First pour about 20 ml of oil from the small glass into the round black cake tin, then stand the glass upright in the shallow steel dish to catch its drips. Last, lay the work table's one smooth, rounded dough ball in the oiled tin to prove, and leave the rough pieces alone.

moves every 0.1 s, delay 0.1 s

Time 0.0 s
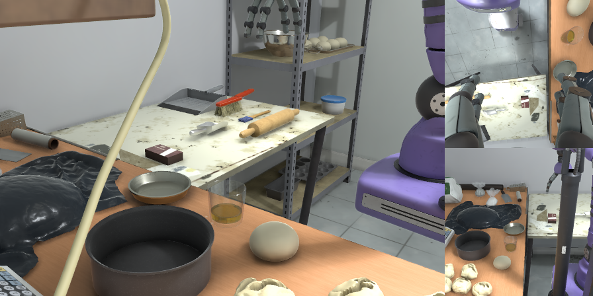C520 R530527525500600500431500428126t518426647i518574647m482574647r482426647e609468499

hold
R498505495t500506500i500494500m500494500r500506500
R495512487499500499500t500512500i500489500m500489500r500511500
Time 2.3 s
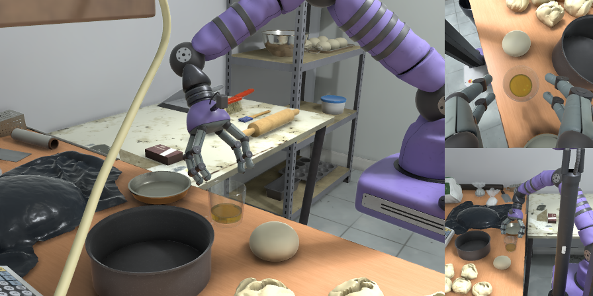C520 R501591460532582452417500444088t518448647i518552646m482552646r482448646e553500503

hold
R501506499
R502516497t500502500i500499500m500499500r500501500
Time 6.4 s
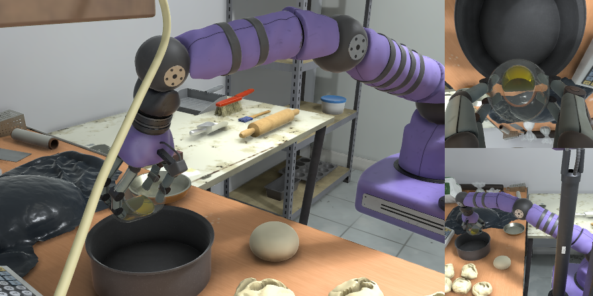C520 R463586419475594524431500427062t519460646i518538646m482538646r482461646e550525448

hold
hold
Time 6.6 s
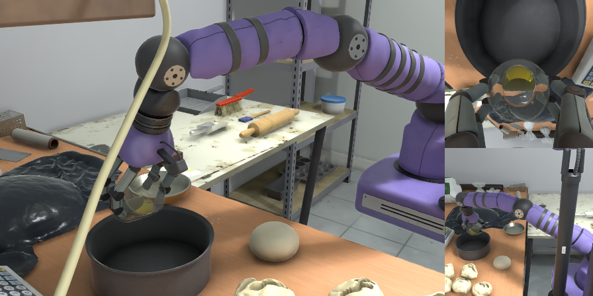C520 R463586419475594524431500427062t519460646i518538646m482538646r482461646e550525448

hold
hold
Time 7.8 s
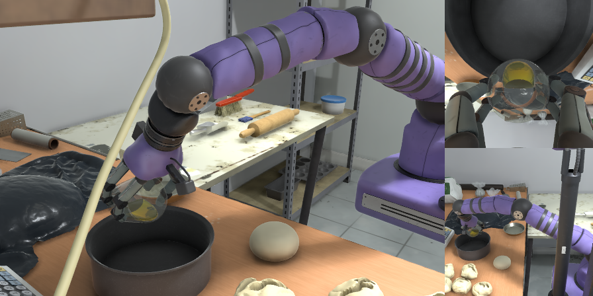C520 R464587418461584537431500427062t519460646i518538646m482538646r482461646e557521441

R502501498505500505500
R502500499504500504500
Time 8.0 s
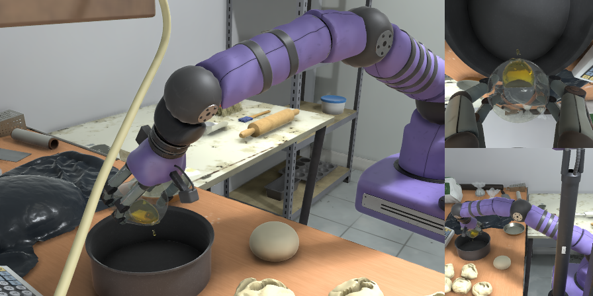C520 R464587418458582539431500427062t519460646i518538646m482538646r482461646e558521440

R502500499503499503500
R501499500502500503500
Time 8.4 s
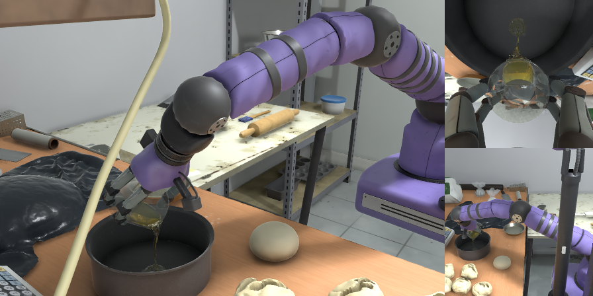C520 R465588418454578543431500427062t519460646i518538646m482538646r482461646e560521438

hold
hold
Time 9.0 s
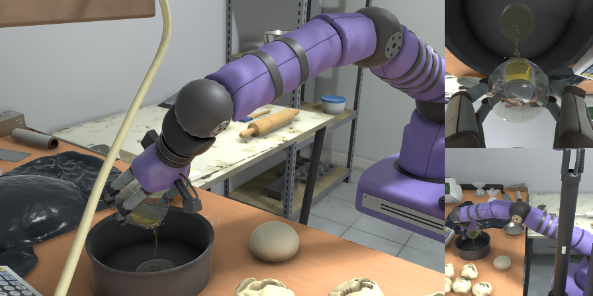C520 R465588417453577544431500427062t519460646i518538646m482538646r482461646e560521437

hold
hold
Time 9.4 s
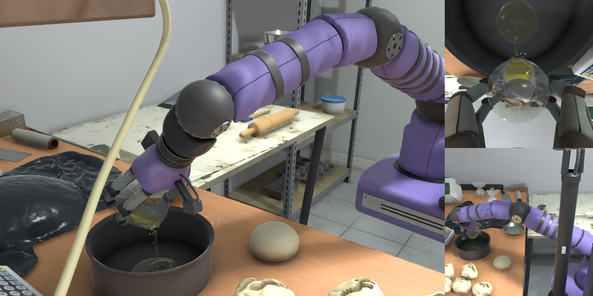C520 R465588417453577544431500427062t519460646i518538646m482538646r482461646e560521437

hold
hold
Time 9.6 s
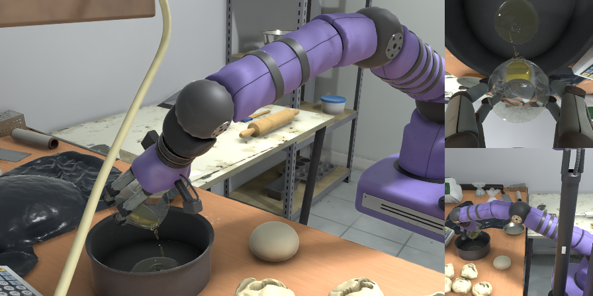C520 R465588417453577544431500427062t519460646i518538646m482538646r482461646e560521437

R499499501497500497500
R498498503494500494500
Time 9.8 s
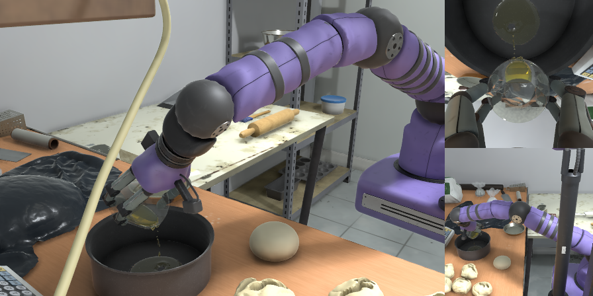C520 R465588417454577543431500427062t519460646i518538646m482538646r482461646e560521437

R497496504491500491500
R497495504489500488500
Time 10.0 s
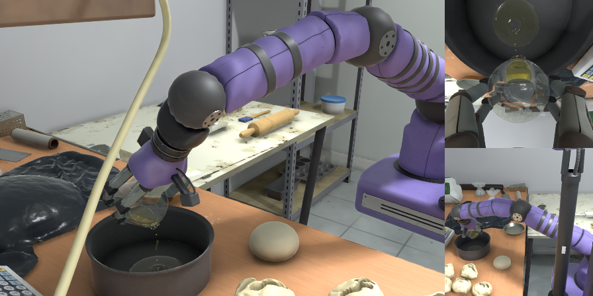C520 R464587418458582539431500427062t519460646i518538646m482538646r482461646e559521439

R496495504489500488500
R496496504490500489500
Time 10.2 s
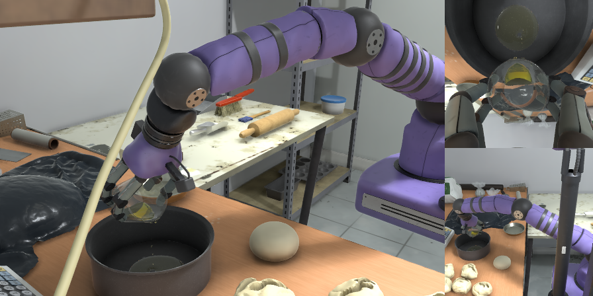C520 R464586419468590530431500427062t519460646i518538646m482538646r482461646e553523445

R498497502493500493500
hold
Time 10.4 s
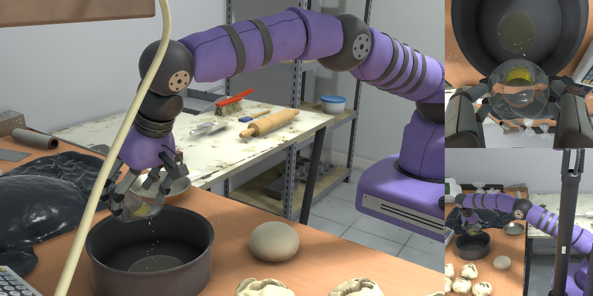C520 R463586419473593525431500427062t519460646i518538646m482538646r482461646e551525447

hold
hold
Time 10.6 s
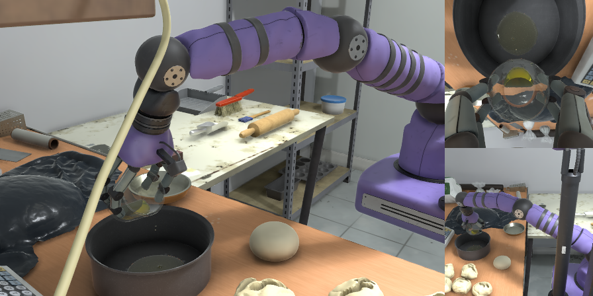C520 R463586419474594524431500427062t519460646i518538646m482538646r482461646e550525448

hold
hold
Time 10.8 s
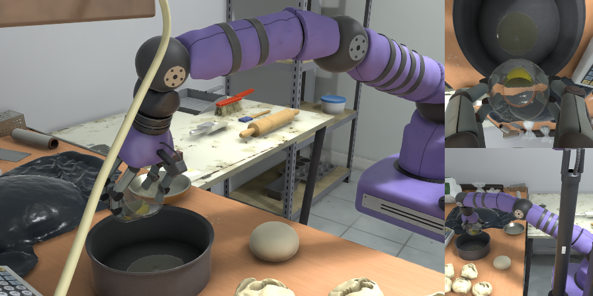C520 R463586419474594524431500427062t519460646i518538646m482538646r482461646e550525448

R501499500
hold
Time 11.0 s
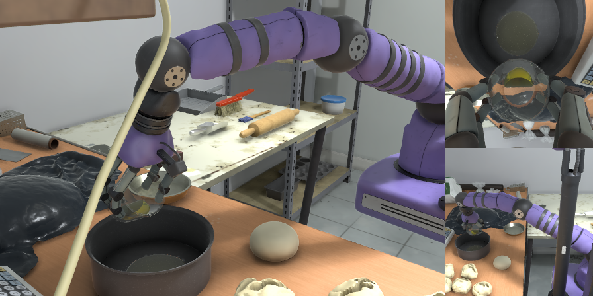C520 R463586419474594524431500427062t519460646i518538646m482538646r482461646e550525448

hold
hold
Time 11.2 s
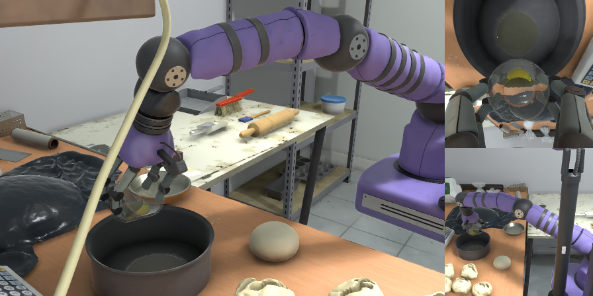C520 R463586419474594524431500427062t519460646i518538646m482538646r482461646e550525448

hold
hold
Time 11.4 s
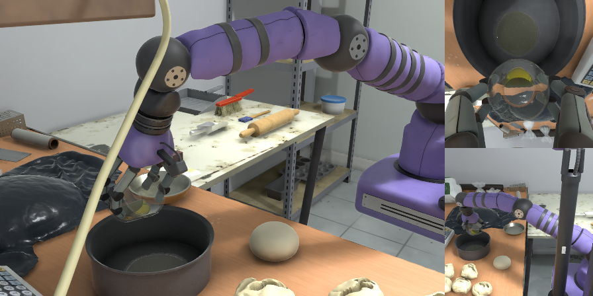C520 R463586419474594524431500427062t519460646i518538646m482538646r482461646e550525448

hold
hold
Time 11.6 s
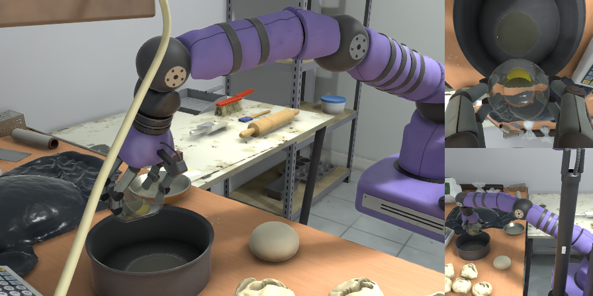C520 R463586419474594524431500427062t519460646i518538646m482538646r482461646e550525448

hold
hold
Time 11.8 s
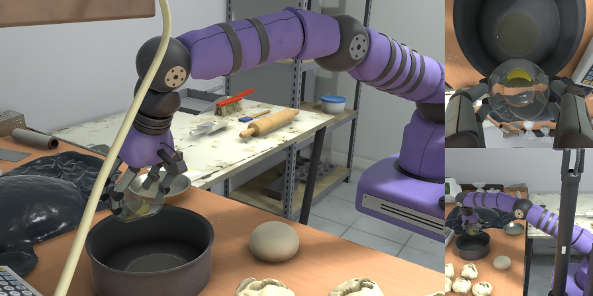C520 R463586419474594524431500427062t519460646i518538646m482538646r482461646e550525448

hold
hold
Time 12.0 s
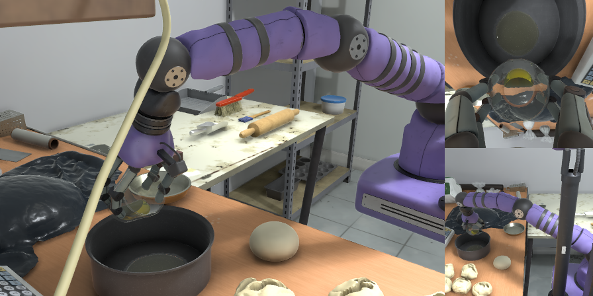C520 R463586419474594524431500427062t519460646i518538646m482538646r482461646e550525448

hold
hold
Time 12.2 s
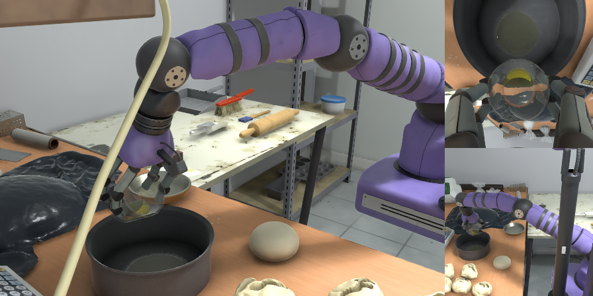C520 R463586419474594524431500427062t519460646i518538646m482538646r482461646e550525448

hold
R500494510499501500500
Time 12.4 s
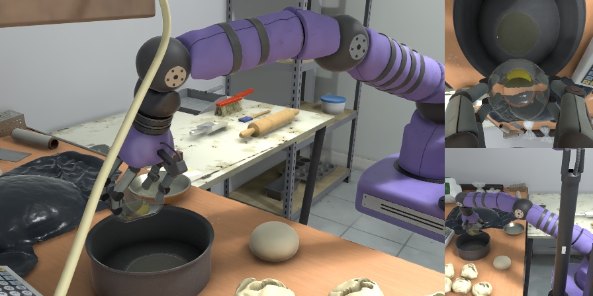C520 R463586419474594524431500427062t519460646i518538646m482538646r482461646e550525448

R500489521497503499500
R500485530492506497500
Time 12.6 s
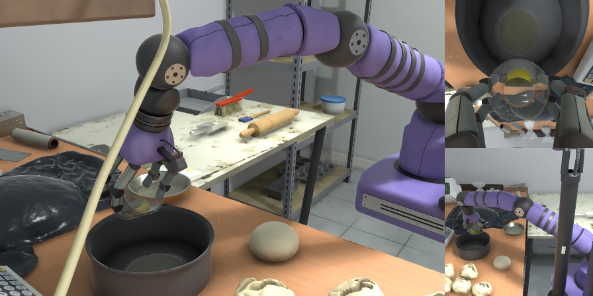C520 R463584423475594523430499429062t519460646i518538646m482538646r482461646e551520451

R500487534488509495500
R499489536487511494500
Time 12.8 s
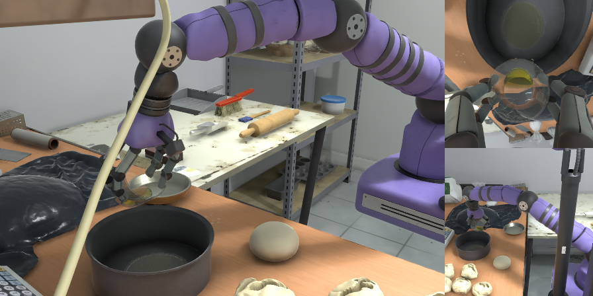C520 R463582429479596518426496432062t519460646i518538646m482538646r482461646e550518454

R499491536487511494500
R499494535486511494500
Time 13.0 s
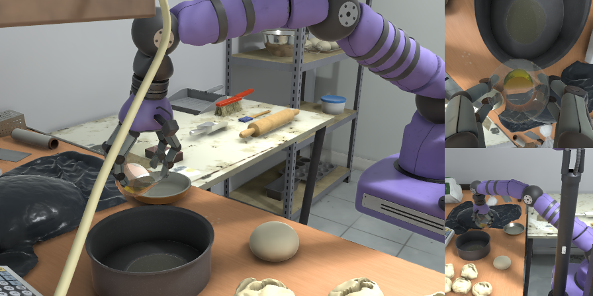C520 R463580438485599507419492441062t519460646i518538646m482538646r482461646e549512466

R500495536486511494500
R500497537487511494500
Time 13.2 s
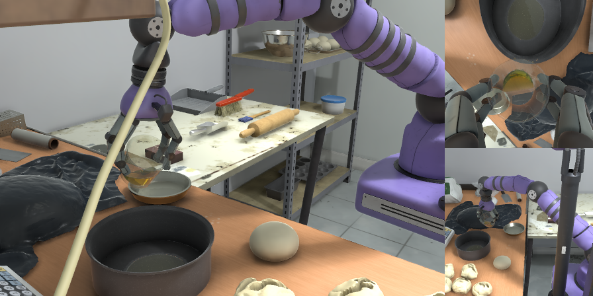C520 R463579446490599498414490450062t519460646i518538646m482538646r482461646e548509474

R499499536487511495500
R499501535487512495500
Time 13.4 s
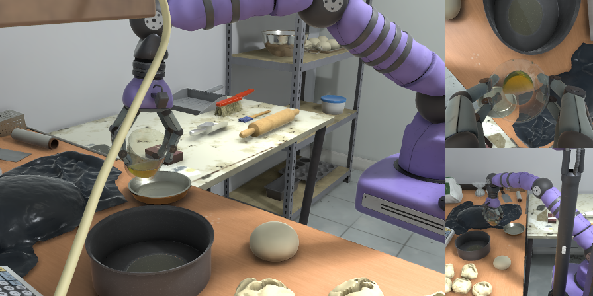C520 R463579454494599488410489458062t519460646i518538646m482538646r482461646e547508481

R500503536486512494500
R500506536486511494500
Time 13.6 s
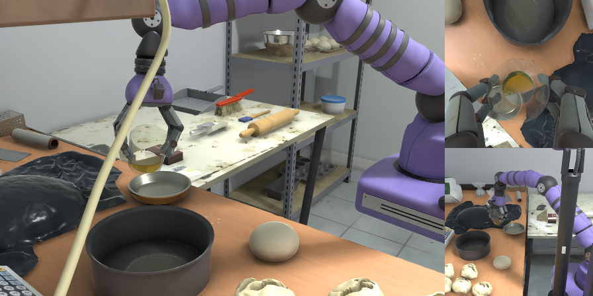C520 R463579459496598481407489466062t519460646i518538646m482538646r482461646e547508485

R500508535487511494500
R500510534487511494500
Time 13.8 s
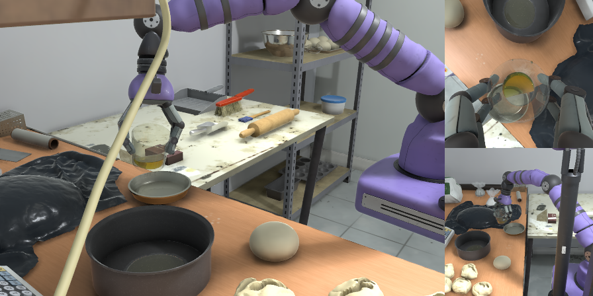C520 R463582469499595469403491477062t519460646i518538646m482538646r482461646e546509496

R500513533486511494500
R500518532486511495500
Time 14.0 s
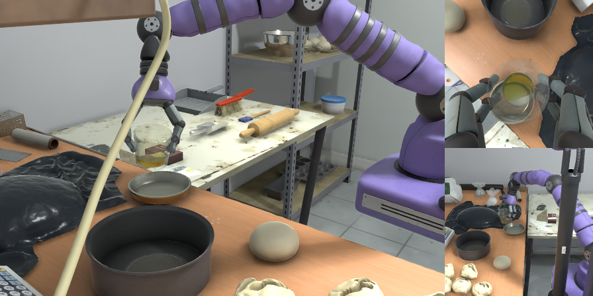C520 R463584474500592461402493484062t519460646i518538646m482538646r482461646e545510500

R500522529487510495500
R500530527490508496500
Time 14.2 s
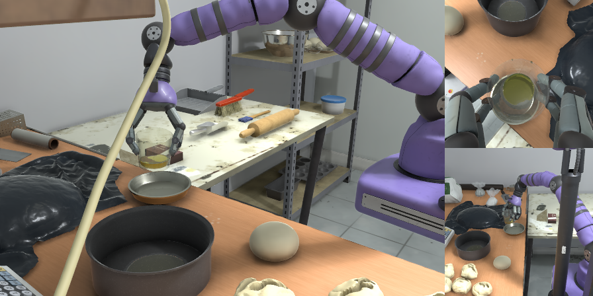C520 R463588481499588452400496493062t519460646i518538646m482538646r482461646e544513508

R500537525493506497500
R501534516
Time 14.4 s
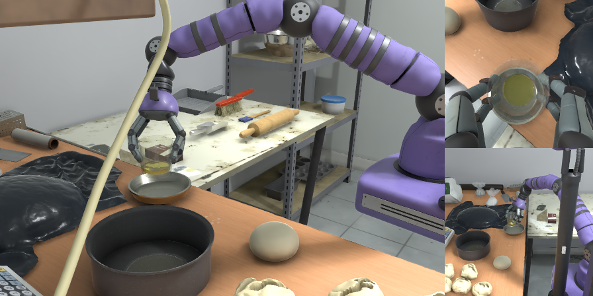C520 R463595487499584446400498499062t519460646i518538646m482538646r482461646e543518514

R501525507499501499500
R500516502
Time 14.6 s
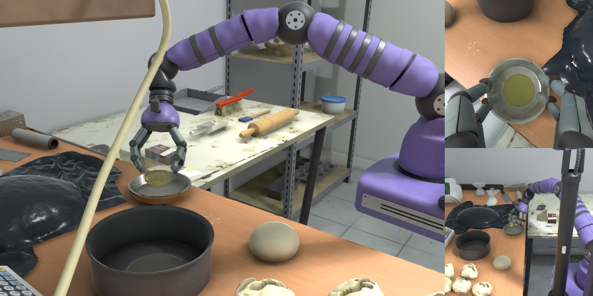C520 R463604489499583444400500501062t519460646i518538646m482538646r482461646e541524518

R500509502
R501504501
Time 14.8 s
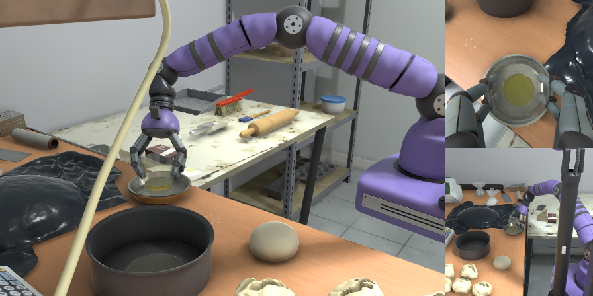C520 R463606490499583444400500501062t519460646i518538646m482538646r482461646e541525518

hold
Ri501473493m501473493r501526495
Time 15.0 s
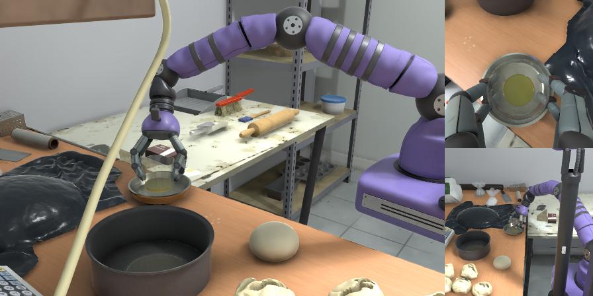C520 R463606490499583444400500501062t519460646i518538646m482538646r482461646e541525518

hold
R500500499t500513498i501480496m501480496r501520497
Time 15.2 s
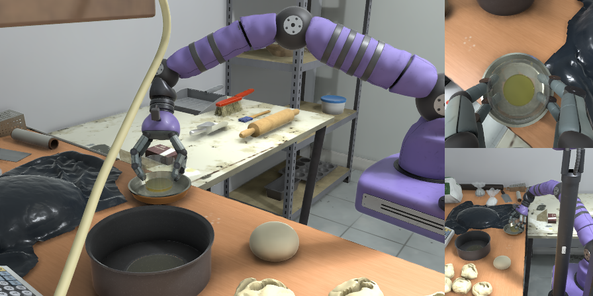C520 R463606490499583444400500501062t519460646i518538646m482538646r482461646e541525518

Rt500504499i500493499m500493499r500507499
R500501500t500499500i500501500m500501500r500499500
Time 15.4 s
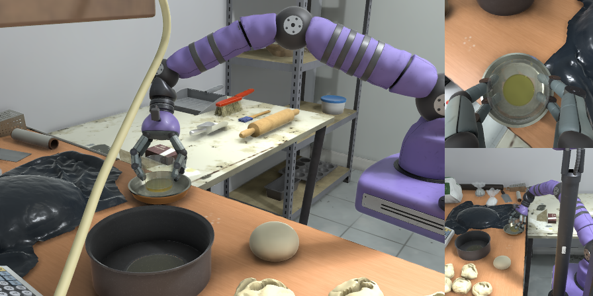C520 R463606490499583444400500501063t519460646i518538646m482538646r482461646e541525518

Rt500499500i500501500m500501500r500499500
Rt500499500i500502500m500502500r500499500
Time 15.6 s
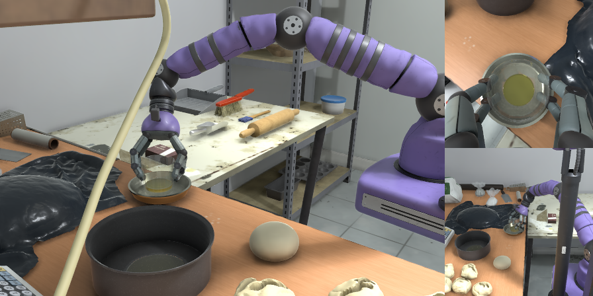C520 R463607490499583444400500501065t519458646i518540646m482539646r482460646e541525518

Rt500498500i500502500m500502500r500498500
Rt500495500i500506500m500507500r500494500
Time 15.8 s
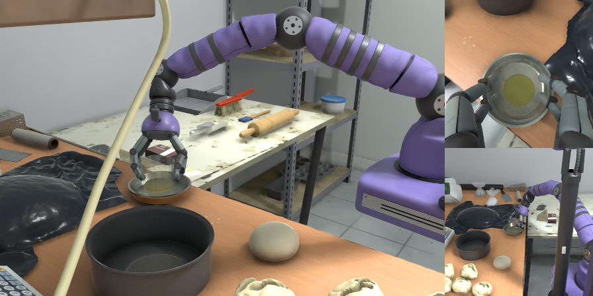C520 R463607490499583444400500501068t519457646i518541646m482541646r482459646e541525518

Rt500489500i500512500m500512500r500489500
Rt500485500i500516500m500516500r500485500
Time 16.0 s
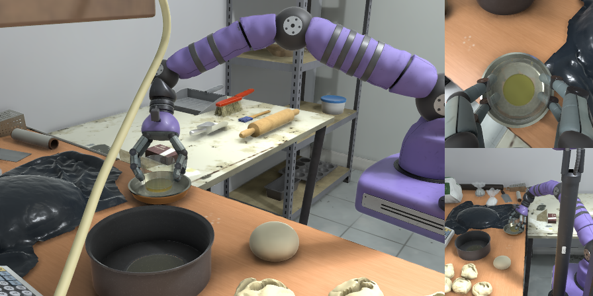C520 R463607490499583444400500501077t519453646i518546646m482546646r482454647e541525518

Rt500499500i500502500m500502500r500498500
Ri500497500
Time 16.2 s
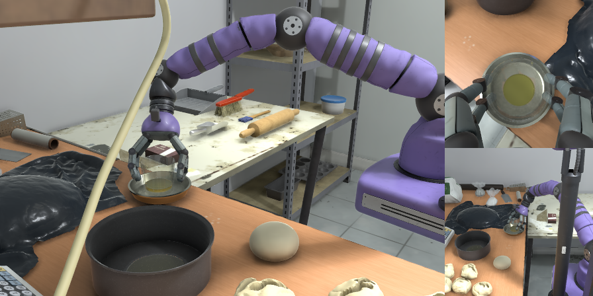C520 R463607490499583444400500501092t519445646i518553647m482552647r482447647e541525518

Rm500495500
Rm500498500
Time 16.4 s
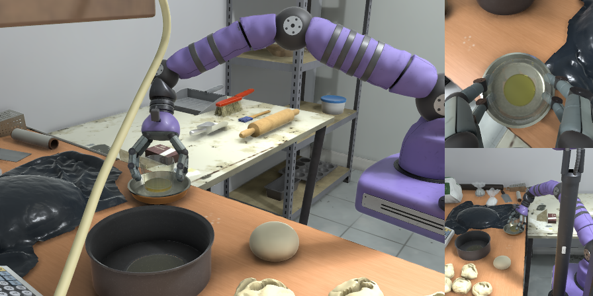C520 R463607490499583444400500501083t519450646i518549646m482549646r482451647e541525518

R500497500t500496500i500504500m500505500r500496500
R500492500t500490500i500510500m500511500r500490500
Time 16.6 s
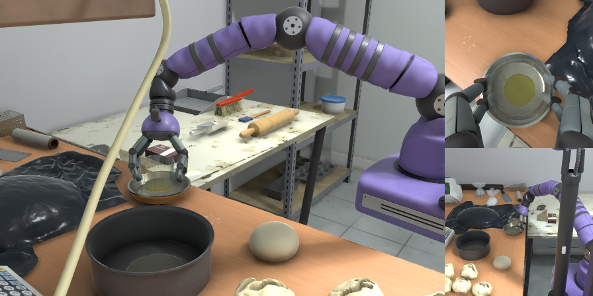C520 R463606490499583444400500501082t519451646i518549647m482549647r482451647e541525518

R500484500t500489500i500512500m500512500r500488500
R501473499
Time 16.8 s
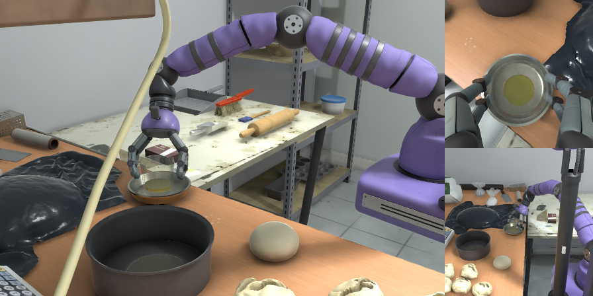C520 R463604490499583444400500501093t519445647i518554647m482555647r482446647e541525518

R503464497i500504500
R510460490502499501500
